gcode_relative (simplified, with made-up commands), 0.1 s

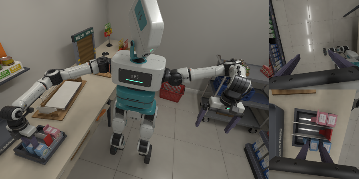R 544 -466 90, 0 0 -100, 4 100 0, 42. L 326 441 308, 0 0 -100, 0 -100 0, 128. Base. Camera 857 132 851, -79 -14 -60, -23 97 7

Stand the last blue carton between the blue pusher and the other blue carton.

T1 G91 G1 X-0.2 Y0.0 Z-0.6 A0.0 B-0.2 C0.0 S42.0
